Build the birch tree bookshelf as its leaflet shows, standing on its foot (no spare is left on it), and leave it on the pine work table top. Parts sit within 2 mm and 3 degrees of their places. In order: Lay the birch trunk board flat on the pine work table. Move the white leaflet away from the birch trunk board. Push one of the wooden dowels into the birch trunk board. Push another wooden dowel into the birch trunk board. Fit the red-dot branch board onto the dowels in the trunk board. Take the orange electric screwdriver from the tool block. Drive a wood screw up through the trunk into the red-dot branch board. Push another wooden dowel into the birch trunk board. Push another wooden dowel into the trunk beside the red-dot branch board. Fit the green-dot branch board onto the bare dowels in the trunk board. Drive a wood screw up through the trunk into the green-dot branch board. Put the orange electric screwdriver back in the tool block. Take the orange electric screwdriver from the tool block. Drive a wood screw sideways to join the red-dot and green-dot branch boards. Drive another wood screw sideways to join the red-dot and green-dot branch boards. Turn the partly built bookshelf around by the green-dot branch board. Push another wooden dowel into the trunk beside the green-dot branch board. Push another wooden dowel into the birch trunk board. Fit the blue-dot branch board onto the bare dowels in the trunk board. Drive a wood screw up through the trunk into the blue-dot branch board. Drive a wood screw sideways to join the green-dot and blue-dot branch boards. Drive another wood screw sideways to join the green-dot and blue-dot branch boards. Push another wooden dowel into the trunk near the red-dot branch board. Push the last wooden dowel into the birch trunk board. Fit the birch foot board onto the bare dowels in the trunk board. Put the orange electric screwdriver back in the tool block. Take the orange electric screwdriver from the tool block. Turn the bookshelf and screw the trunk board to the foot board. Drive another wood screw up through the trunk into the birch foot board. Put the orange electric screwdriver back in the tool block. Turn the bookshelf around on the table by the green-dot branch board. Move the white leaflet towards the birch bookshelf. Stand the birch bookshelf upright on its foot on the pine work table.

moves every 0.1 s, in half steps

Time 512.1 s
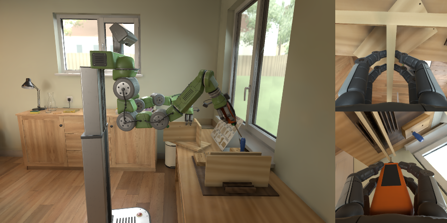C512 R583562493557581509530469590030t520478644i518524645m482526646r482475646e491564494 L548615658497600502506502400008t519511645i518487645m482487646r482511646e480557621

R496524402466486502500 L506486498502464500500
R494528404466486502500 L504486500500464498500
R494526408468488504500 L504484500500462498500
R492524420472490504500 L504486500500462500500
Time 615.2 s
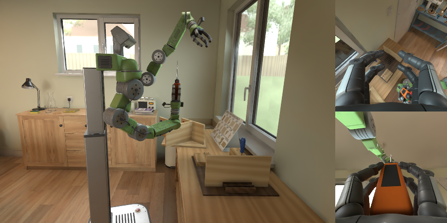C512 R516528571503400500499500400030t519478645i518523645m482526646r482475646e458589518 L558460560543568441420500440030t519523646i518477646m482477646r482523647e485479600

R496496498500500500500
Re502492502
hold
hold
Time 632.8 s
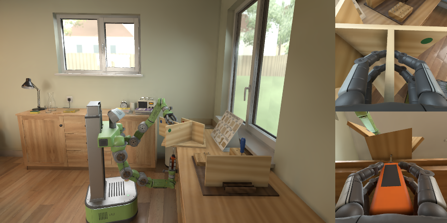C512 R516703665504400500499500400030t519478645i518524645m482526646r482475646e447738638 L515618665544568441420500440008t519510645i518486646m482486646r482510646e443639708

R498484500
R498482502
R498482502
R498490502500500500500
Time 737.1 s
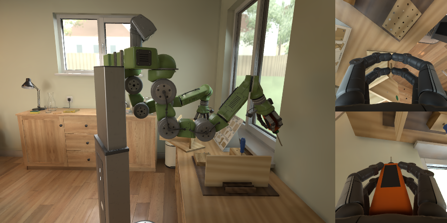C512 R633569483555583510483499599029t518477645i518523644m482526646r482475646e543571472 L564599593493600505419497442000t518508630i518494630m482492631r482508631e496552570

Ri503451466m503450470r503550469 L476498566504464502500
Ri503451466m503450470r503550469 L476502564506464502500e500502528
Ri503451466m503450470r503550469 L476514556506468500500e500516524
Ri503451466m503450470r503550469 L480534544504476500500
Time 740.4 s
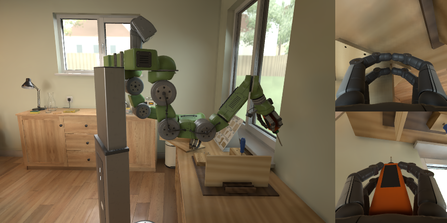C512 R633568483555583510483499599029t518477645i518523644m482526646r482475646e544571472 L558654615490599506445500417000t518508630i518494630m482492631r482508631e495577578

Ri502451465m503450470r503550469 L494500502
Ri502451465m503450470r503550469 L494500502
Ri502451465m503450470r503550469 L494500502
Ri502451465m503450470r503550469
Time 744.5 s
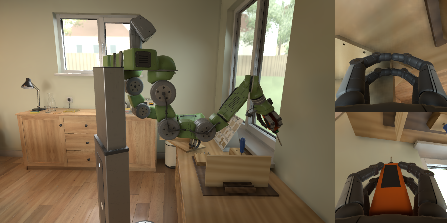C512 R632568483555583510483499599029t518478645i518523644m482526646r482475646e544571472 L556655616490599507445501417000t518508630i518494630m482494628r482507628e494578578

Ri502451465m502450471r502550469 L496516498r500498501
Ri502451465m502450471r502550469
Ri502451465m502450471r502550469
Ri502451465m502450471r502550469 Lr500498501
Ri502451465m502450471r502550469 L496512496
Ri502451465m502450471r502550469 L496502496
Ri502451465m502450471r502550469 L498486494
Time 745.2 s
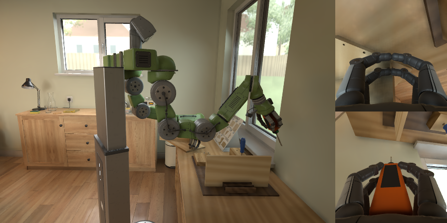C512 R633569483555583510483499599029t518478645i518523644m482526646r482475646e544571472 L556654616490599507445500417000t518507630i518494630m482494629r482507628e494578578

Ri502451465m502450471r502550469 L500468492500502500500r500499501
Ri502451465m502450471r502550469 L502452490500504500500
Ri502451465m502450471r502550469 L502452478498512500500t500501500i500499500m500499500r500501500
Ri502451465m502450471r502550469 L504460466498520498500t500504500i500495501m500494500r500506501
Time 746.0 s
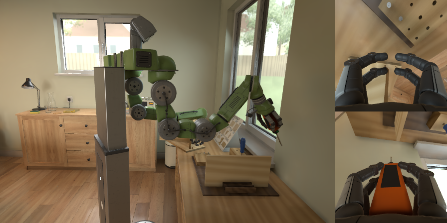C512 R633568483555583510483499599029t518478645i518523644m482526646r482475646e544571472 L561641600493600507422499437014t518515630i518485631m482485631r482515630e491575571

Ri502451465m502450471r502550469 L514486432496538498500
Ri502451465m502450471r502550469 L512488432496538498500i500499500
Ri502451465m502450471r502550469 L508492432496538500500
Ri502451465m502450471r502550469 L506496432496536500500
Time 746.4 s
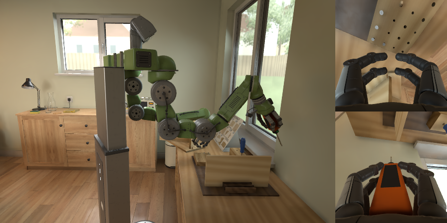C512 R632568483555583510483499599029t518478645i518523644m482526646r482475646e544571472 L563639585496600507408499462015t518516631i518485631m482484631r482516631e491576565

Ri502451465m502450471r502550469 L502502434496536498500
Ri502451465m502450471r502550469 L498506438496538498500
Ri502451465m502450471r502550469 L496510440498538500500
Ri502451465m502450471r502550469 L498512442498538498500
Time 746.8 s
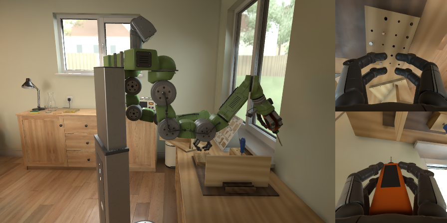C512 R632568483555583510483499599029t518478645i518523644m482526646r482475646e544571472 L564641572498600506401499488016t518516631i518484631m482484631r482516631e488578560

Ri502451465m502450471r502550469 L502516442496538498500
Ri502451465m502450471r502550469 L508516444496536500500
Ri502451465m502450471r502550469 L514516448496534500500
Ri502451465m502450471r502550469 L518514454496532498500
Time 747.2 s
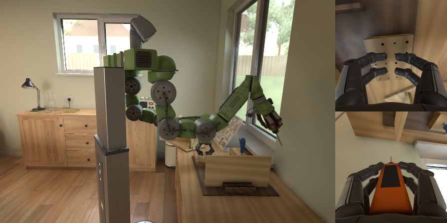C512 R632568483555583510483499599029t518478645i518523644m482526646r482475646e544571472 L567645560500600504401499514016t518516631i518484631m482484631r482516631e489580556

Ri502451465m502450471r502550469 L514512464498526498500
Ri502451465m502450471r502550469 L510506476498516498500
Ri502451465m502450471r502550469 L504502488498508498500
Ri502451465m502450471r502550469 Le506520500
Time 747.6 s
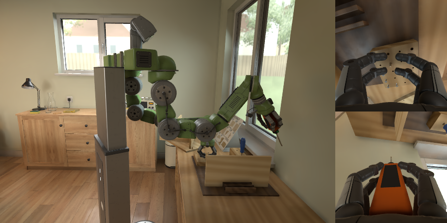C512 R633568483555583510483499599029t518478645i518523644m482526646r482475646e544571472 L569646556501600503403500525016t518516631i518484631m482484631r482516631e491580554

Ri502451465m502450471r502550469
Ri502451465m502450471r502550469
Ri502451465m502450471r502550469
Ri502451465m502450471r502550469 L496502502
Ri502451465m502450471r502550469 L498508502
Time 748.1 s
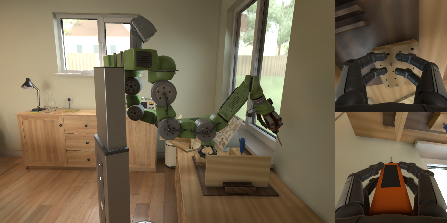C512 R633568483555583510483499599029t518478645i518523644m482526646r482475646e544571472 L569646556501600503403500525016t518516631i518484631m482484631r482516631e491581554

Ri502451464m502450471r502550469 L498512502502502500500
Ri502451464m502450471r502550469 L498510502
Ri502451465m502450471r502550469 L498510500500500500500
Ri502451465m502450471r502550469 L498510500
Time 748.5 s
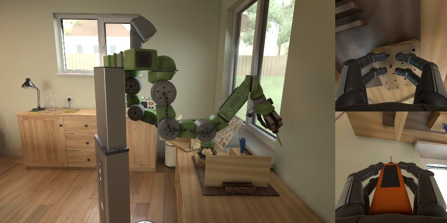C512 R633568483555583510483499599029t518477645i518523644m482526646r482475646e544571472 L569649556501600504403500526016t518516631i518484631m482484631r482516631e491582554

Ri502451465m502450471r502550469 L498506500
Ri502451465m502450471r502550469 L498502500
Ri502451465m502450471r502550469
Ri502451465m502450471r502550469
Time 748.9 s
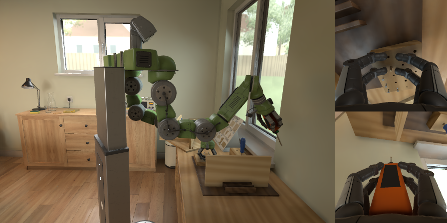C512 R632568483555583510483499599029t518477645i518523644m482526646r482475646e544571472 L570650556501600503403500525016t518516631i518484631m482484631r482516631e492582554

Ri502451465m502450471r502550469 Lt500497500i500502500m500503500r500498500
Ri502451465m502450471r502550469 Lt500495500i500505500m500505500r500495500
Ri502451465m502450471r502550469 Lt500495500i500505500m500505500
Ri502451465m502450471r502550469 Lt500496500i500505500m500505500r500495500
Ri502451465m502450471r502550469 Lt500497500i500505500m500505500r500495500
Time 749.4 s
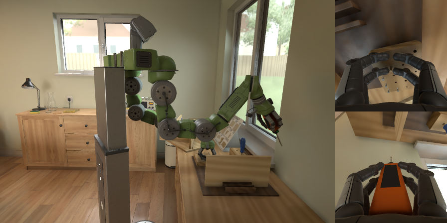C512 R632568483555583510483499599029t518477645i518523644m482526646r482475646e544571472 L570650556501600503403500525006t518510631i518489631m482489631r482511631e492582554

Ri502451465m502450471r502550469 Lt500497500i500505500m500505500r500495500
Ri502451465m502450471r502550469 Lt500496500i500505500m500505500r500495500
Ri502451465m502450471r502550469 Lt500496500i500504500m500501500r500500499
Ri502451465m502450471r502550469 Lt500500499i500502499m500503498r500498498
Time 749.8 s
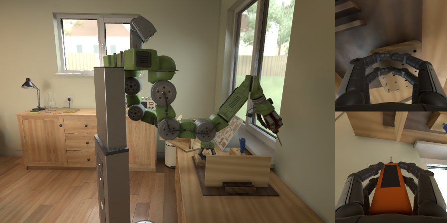C512 R632568483555583510483499599029t518477645i518523644m482526646r482475646e544571472 L570650556501600503403500525000t518507631i518493631m482492632r482509631e492582554

Ri502451465m502450471r502550469 L496496502t500500498i500503497m500505496r500496497
Ri502451465m502450471r502550469 L496490502i500503497m500504497
Ri502451465m502450471r502550469 L498484500
Ri502451465m502450471r502550469 L498482500
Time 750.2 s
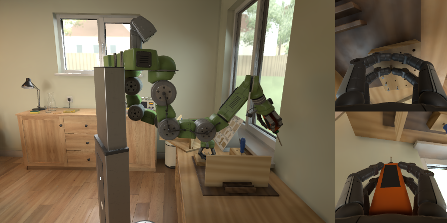C512 R633568483555583510483499599029t518477645i518523644m482526646r482475646e544571472 L570649556501600503403500525000t518508630i518495630m482492631r482509631e491582554

Ri502451465m502450471r502550469 L496482500m500504498
Ri502451465m502450471r502550469 L496484500
Ri502451465m502450471r502550469 L498486500
Ri502451465m502450471r502550469 L498490502
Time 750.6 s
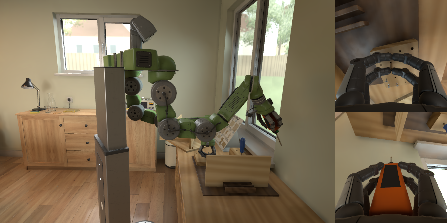C512 R632568483555583510483499599029t518477645i518523644m482526646r482475646e544571472 L569646556501600503403500525000t518508630i518495630m482492631r482509631e491581554

Ri502451465m502450471r502550469
Ri502451465m502450471r502550469
Ri502451465m502450471r502550469
Ri502451464m502450471r502550469
Ri502451464m502450471r502550469 L498496500
Ri502451465m502450471r502550469 L498472500
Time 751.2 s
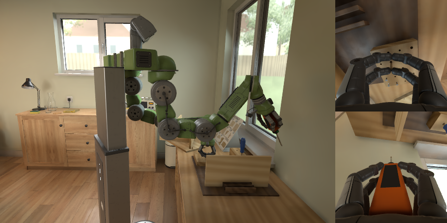C512 R632568483555583510483499599029t518477645i518523644m482526646r482475646e544571472 L570645556501600503403500525000t518508630i518495630m482492631r482509631e491581554

Ri502451465m502450471r502550469 L496444500
Ri502451464m502450471r502550469 L496418500
Ri502451464m502450471r502550469e502496500 L496402500e512472500
Ri502451464m502450471r502550469 L498390500
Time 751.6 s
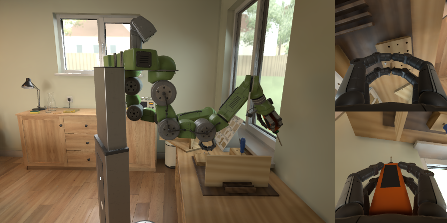C512 R632568483555583510483499599029t518477645i518523644m482526646r482475646e544571472 L569630556501600503403500525000t518508630i518495630m482492631r482509631e491576554

Ri502451465m502450472r502550469 L498388502
Ri501451465m502450472r502550469 L498390504
Ri501451464m502450471r502550469 L500396508500498502500
Ri501451465m502450471r502550469 L502414524500490502500
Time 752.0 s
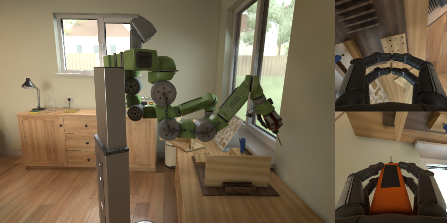C512 R633568483555583510483499599029t518478645i518523644m482526646r482475646e544571472 L570607556502600504403501525000t518508630i518495630m482492631r482509631e494564554

Ri501451465m502450471r502550469 L506436542500482502500
Ri501451465m502450471r502550469 L510464564498474502500
Ri501451464m502450471r502550469 L512486580500466500500
Ri501451464m502450471r502550469 L510496590500462500500
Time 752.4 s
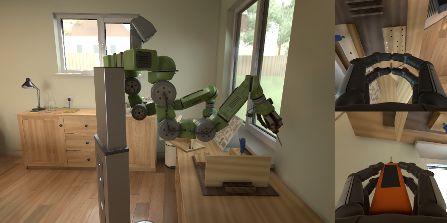C512 R632568483555583510483499599029t518478645i518523644m482526646r482475646e544571472 L572598569500600503400500507000t518508630i518495630m482492631r482509631e498556559

Ri501451464m502450471r502550469 L506498594500462500500
Ri501451465m502450471r502550469 L504498596500462498500
Ri501451465m502450471r502550469 L500498596502462498500
Ri501451464m502450471r502550469 L496498596502462500500
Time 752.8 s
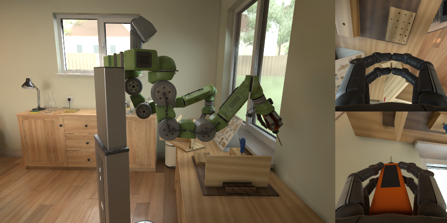C512 R632568483555583510483499599029t518478645i518523644m482526646r482475646e544571472 L574598589499600503402499479000t518508630i518495630m482492631r482509631e501553568

Ri501451464m502450471r502550469 L492498596502464500500
Ri501451464m502450471r502550469 L488498598502464498500
Ri501451465m502450471r502550469 L486500598502462498500
Rt500535482i501451465m502450471r502550469 L484512588502466498500
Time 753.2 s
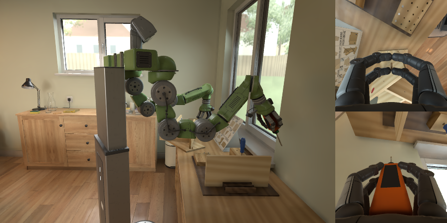C512 R633568483555583510483499599029t518478645i518523644m482526646r482475646e544571472 L572599609498600503412499453000t518508630i518495630m482492631r482509631e503550578

Ri501451464m502450471r502550469 L484530572500472498500
Ri501451464m502450471r502550469 L488556546502482498500
Ri501451464m502450471r502550469 L492580524502492500500
Ri501451464m502450471r502550469 L494600508502498500500
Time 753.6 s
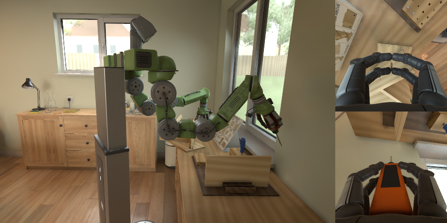C512 R632568483555583510483499599029t519478645i518523644m482526646r482475646e544571472 L570610620497600502419499441000t518508630i518495630m482492631r482509631e503554584

Ri501451464m502450471r502550469 L496606500
Ri501451464m502450471r502550469 L496610498
Ri501451464m502450471r502550469 L496610498
Rt498534482i502451464m502450471r502550469 L496606498500500498500
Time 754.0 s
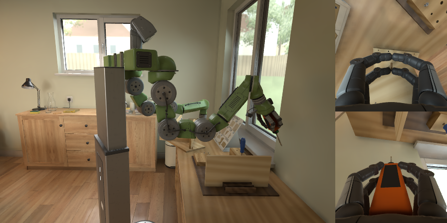C512 R632568483555583510483499599029t519478645i518523644m482526646r482475646e544571472 L570633621497600503420499440000t518508630i518495630m482492631r482509631e503565584

Ri502451464m502450471r502550469 L496596496
Ri502451464m502450471r502550469 L498572498
Ri502451464m502450471r502550469 L498548498
Ri502451464m502450471r502550469 L498524498
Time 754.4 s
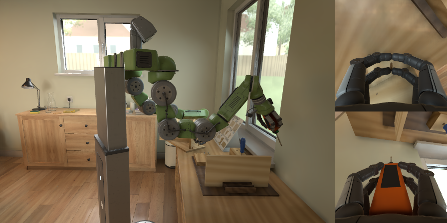C512 R633568483555583510483499599029t519478645i518523644m482526646r482475646e544571472 L570649621497600502420499440000t518508630i518495630m482492631r482509631e504570585

Ri502451464m502450471r502550469
Ri502451464m502450471r502550469
Ri502451464m502450471r502550469
Ri502451464m502450471r502550469
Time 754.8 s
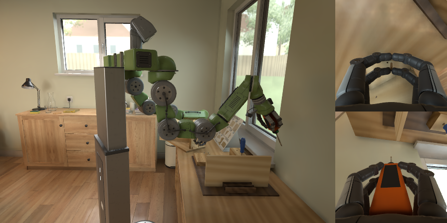C512 R632568483555583510483499599029t519478645i518523644m482526646r482475646e544571472 L570650620497600503420499440000t518508630i518495630m482492631r482509631e504570584

Ri502451464m502450471r502550469 L500498502
Ri502451464m502450471r502550469 L502500506
Ri502451464m502450471r502550469 L504500508
Ri502451464m502450471r502550469 L504502506500502498500
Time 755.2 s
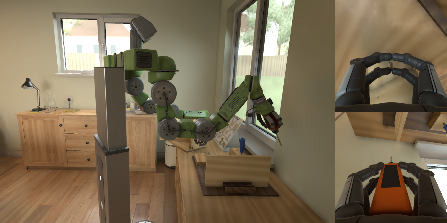C512 R632568483555583510483499599029t519478645i518523644m482526646r482475646e544571472 L571650622497600503420500441000t518508630i518495630m482492631r482509631e505569585

Ri502451464m502450471r502550469 L502504504
Ri502451464m502450471r502550469 L498504502
Ri502451464m502450471r502550469 L496504502
Ri502451464m502450471r502550469 L496504500
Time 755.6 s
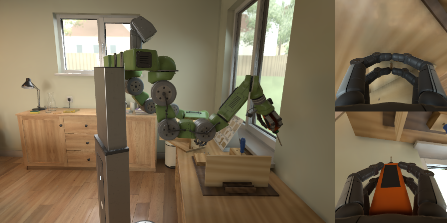C512 R632568483555583510483499599029t519478645i518523644m482526646r482475646e544571472 L572652622498600503419500441000t518508630i518495630m482492631r482509631e506569586

Ri502451464m502450471r502550469 L498504500
Ri502451464m502450471r502550469 L498504500
Ri502451464m502450471r502550469 L496502500
Ri502451464m502450471r502550469 L494504498
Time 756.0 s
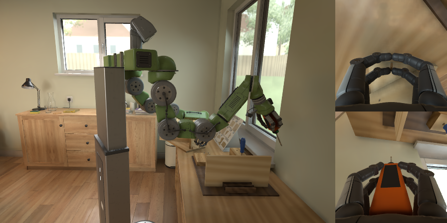C512 R632568483555583510483499599029t519478645i518523644m482526646r482475646e544571472 L572652622498600503419500441000t518508630i518495630m482492631r482509630e506569586

Ri502451464m502450471r502550469
Ri502451464m502450471r502550469 L496504500
Ri502451464m502450471r502550469
Ri502451464m502450471r502550469
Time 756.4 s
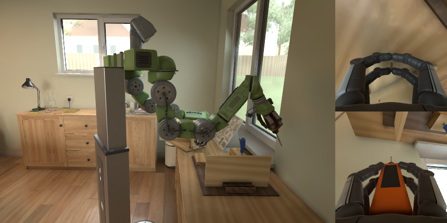C512 R632568483555583510483499599029t519478645i518523644m482526646r482475646e544571472 L572653622498600503419500441000t518508630i518495630m482493630r482509631e507569586

Ri502451464m502450471r502550469
Ri502451464m502450471r502550469
Ri502451464m502450471r502550469
Ri502451464m502450471r502550469
Ri502451464m502450471r502550469
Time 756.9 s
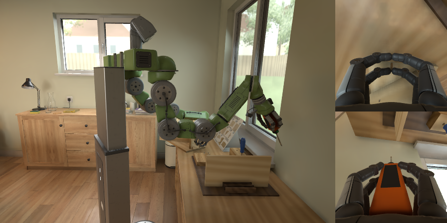C512 R632568483555583510483499599029t519478645i518523644m482526646r482475646e544571472 L572653622498600503419500441000t518508630i518495630m482493630r482509631e507569586

Ri502451465m502450472r502550469 L496504498
Ri502451465m502450472r502550469
Ri502451464m502450471r502550469 L494506498
Ri502451464m502450471r502550469 L494508500
